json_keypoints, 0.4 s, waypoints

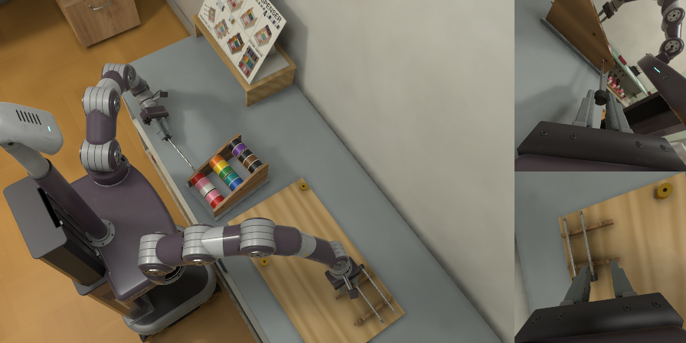R 518 -544 115, 18 -35 -92, -98 3 -20, 38. L 301 298 56, -4 -98 -21, -81 -9 58, 23. Base. Camera 86 -603 1548, 26 35 -90, 83 -55 2
{"right": {"points": [496.6, -501.5, 225.1, 546.3, -544.5, 120.6, 489.6, -543.0, 109.0]}, "left": {"points": [306.2, 415.2, 80.4, 284.0, 296.0, 68.0, 318.9, 299.8, 43.2]}, "base": [0.0, 0.0, 0.000]}

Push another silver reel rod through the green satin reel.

{"right": {"points": [510.3, -553.3, 210.0, 566.6, -595.6, 108.6, 510.6, -595.3, 93.9]}, "left": {"points": [306.3, 414.7, 80.5, 293.4, 296.4, 61.9, 309.6, 298.2, 50.3]}, "base": [0.1, 0.1, 0.000]}
